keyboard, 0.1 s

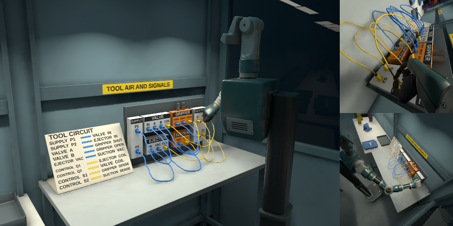R 259 448 1844, -23 83 52, -79 16 -59, 3, tips 17 34 107, 19 58 109, 7 46 63, -10 43 55, -22 42 50. Base. Camera 661, 0 21 98, 100 -1 0

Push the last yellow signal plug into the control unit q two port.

> a2 r1 w2 x3
